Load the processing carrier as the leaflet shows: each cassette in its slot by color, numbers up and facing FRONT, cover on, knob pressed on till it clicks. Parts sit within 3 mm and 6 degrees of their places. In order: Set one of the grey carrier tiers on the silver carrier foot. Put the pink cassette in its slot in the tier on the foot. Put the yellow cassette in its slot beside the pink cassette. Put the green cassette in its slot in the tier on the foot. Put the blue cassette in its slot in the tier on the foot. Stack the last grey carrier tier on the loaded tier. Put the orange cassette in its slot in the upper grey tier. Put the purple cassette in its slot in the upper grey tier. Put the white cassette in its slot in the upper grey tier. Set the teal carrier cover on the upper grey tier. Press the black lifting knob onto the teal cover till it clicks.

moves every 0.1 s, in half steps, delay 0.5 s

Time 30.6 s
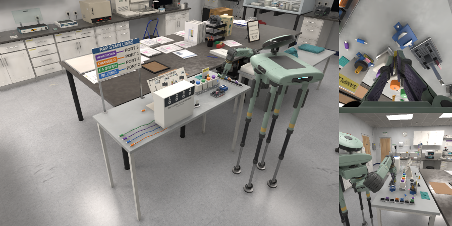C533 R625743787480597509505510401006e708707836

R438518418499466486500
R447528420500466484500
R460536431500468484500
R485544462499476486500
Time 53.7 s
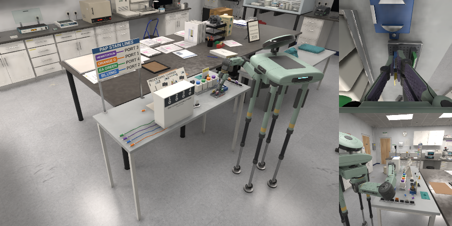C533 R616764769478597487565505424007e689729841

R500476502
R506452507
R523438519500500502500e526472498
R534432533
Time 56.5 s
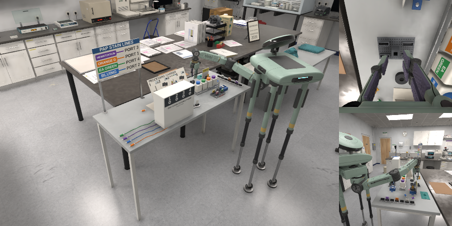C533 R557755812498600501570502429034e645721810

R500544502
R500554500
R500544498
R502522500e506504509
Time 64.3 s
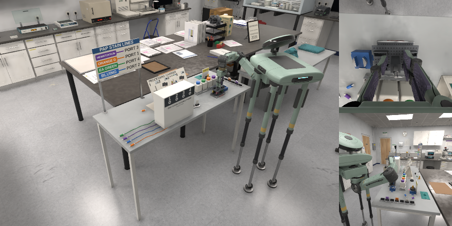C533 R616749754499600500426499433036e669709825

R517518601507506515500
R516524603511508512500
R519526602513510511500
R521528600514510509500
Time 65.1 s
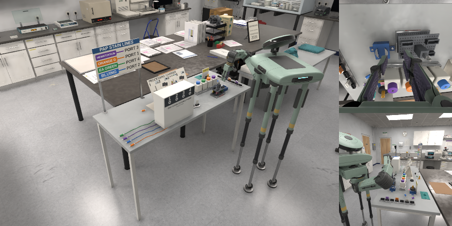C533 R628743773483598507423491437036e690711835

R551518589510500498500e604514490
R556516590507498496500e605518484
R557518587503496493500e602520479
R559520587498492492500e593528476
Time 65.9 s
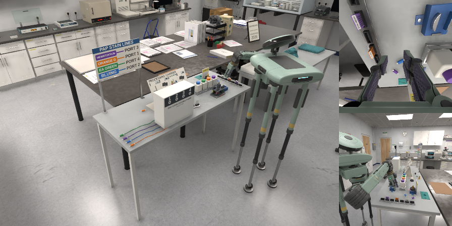C533 R645753814479595525419498441036e733719838

R503506505
hold
hold
R500518500500500500480
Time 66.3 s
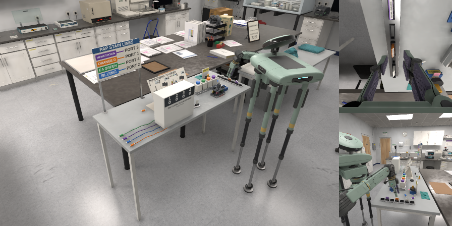C533 R654758827483597520424500435036e750723833

R500536500
R500542500
R500534500
R500518500
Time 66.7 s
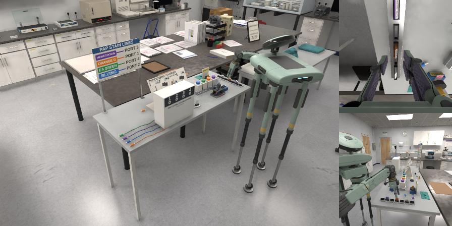C533 R655759828484597518424500435036e751724833

hold
hold
hold
R500500500500500500484
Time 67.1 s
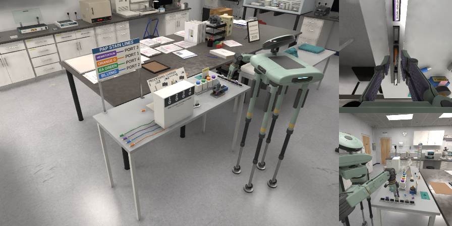C533 R655766828484597518424500435020e751727834

hold
hold
hold
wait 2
R500492500
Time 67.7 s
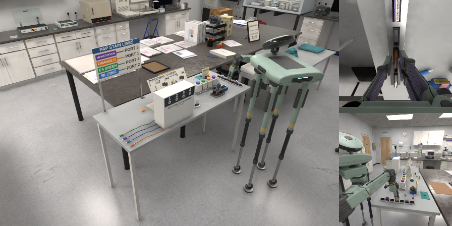C533 R655768828484597518424500435016e752728834

R500478500
R500458500
R500440500
R495428495502492500500e487464497
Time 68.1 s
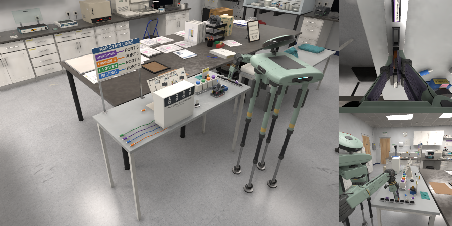C533 R655768828484597518424500435006e752728834

R486424483504480499500e479460499
R472434466506468499500
R458454450506464499500
R447470440506464501500
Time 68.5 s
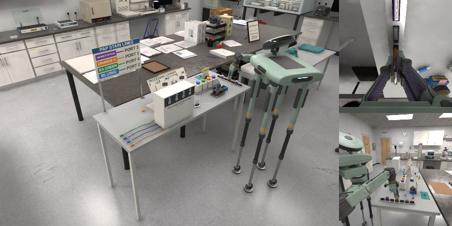C533 R655763828484597518424500435006e751726834

R444478437506462501500
R446480434504462501500
R446480434504464501500
R448478434504462501500e435474503
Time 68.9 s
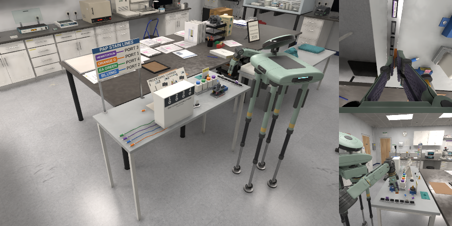C533 R652748825482597519434502425006e746719834

R452474435504462501500
R455472437504462501500
R457470436504462501500
R458470436504464501500
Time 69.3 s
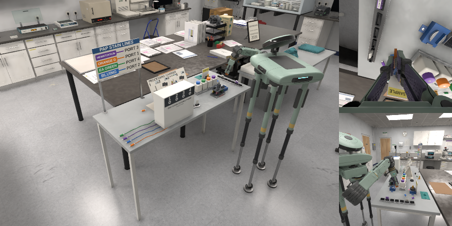C533 R641742811477596517457506410006e732714837

R460472433502464500500
R459474427501462498500
R458480425500462498500
R459486419500462498500
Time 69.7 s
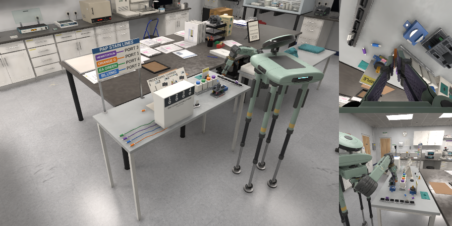C533 R630737797473595514484510402006e718708837

R458494415497464497500e403510481
R454504408495462495500e394520477
R454518408495462495500
R459530411493464496500
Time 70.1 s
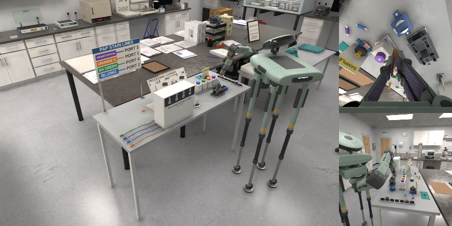C533 R622730782471595508511512401006e702704834

R465540418490466494500
R475546438490468492500
R495548470490474494500
R512544499493482497500
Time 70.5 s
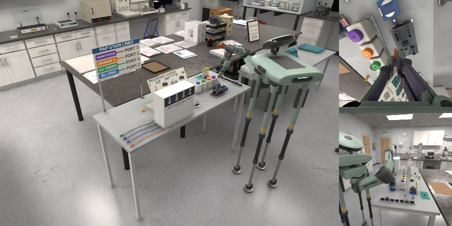C533 R612729764473596498538509408006e682705829

R520542516
R518530516e521518522
R512518509e515504511
R505508505
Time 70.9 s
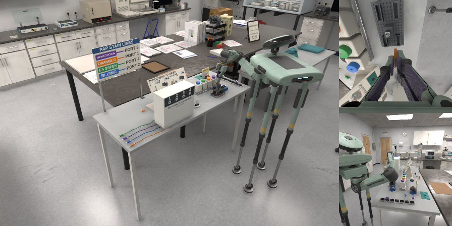C533 R605737747480597487561502421006e666710824

hold
hold
hold
R502500501497500505500
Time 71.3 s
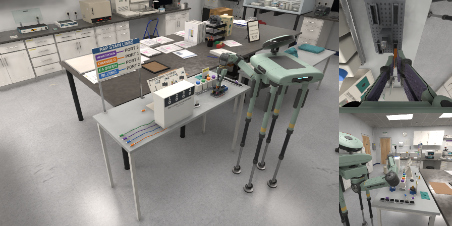C533 R608745748482597483567499426006e667718828

R505502503494500510500
R505508503494500510500
R500514502
R500522500
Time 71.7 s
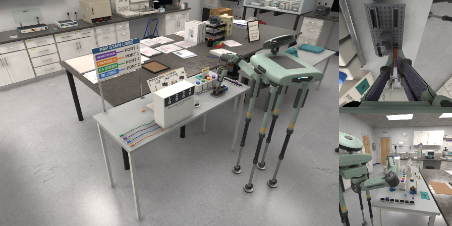C533 R609746749482597483567499426006e668718829

R500524500
R500516500
hold
hold
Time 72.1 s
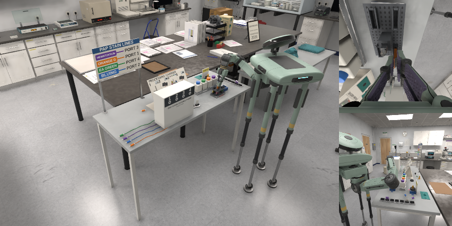C533 R609747749478595480567500426006e671721831

hold
R500500500500500500510
hold
hold
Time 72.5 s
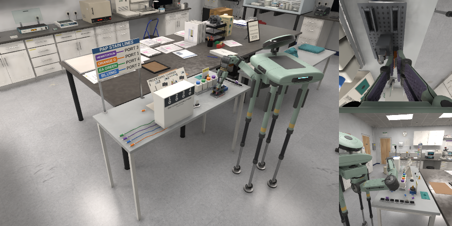C533 R609751749477595479567500426006e671723832

hold
hold
hold
R498486499
R495462495
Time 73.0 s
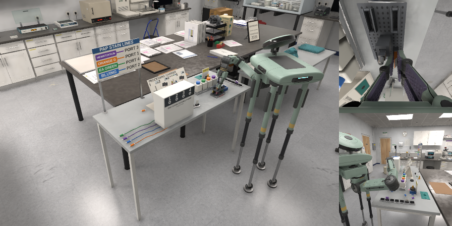C533 R609751749477595480567500426011e671723832

R484444485500502500500
R467440471500504500500e469450462
R467448475500512500500
R487462495502526501500
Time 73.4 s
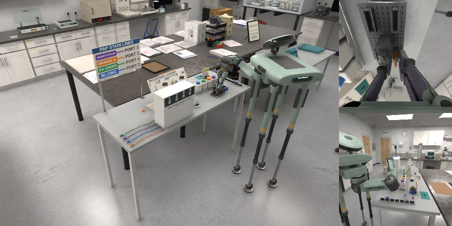C533 R609751749477595480567500426016e671723832

R509474521502534501500
R524482540500538502500
R535488554500538502500
R545494561500538500500
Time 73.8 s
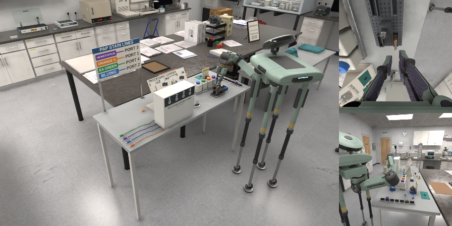C533 R605740745477595480565500424016e667716828

R550500564500538500500
R553504568500538500500e582496528
R555508569501536498500
R559514569501538496500
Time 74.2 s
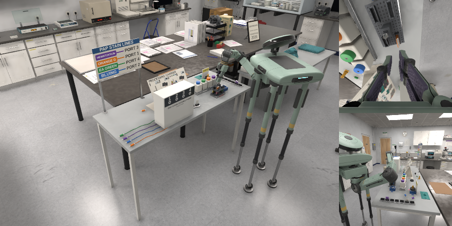C533 R607734750472595488544501410016e671709826

R560520564499538496500
R560524564499538496500
R561526562499536494500
R563528561498538492500
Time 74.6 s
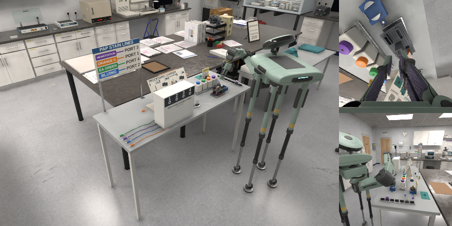C533 R618734765469595496517501402016e687708833

R565528559498538490500e585514503
R568530556498536490500e585514497
R570530556495536489500
R573526557493536487500e586522490
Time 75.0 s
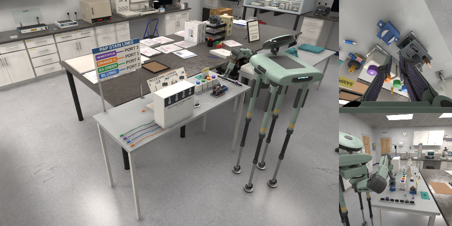C533 R632740780472596505486501401016e709712838

R573524559493534485500e600500473
R573524557493534485500e599500467
R570526554491534486500e583512470
R564532553489532486500e578504464
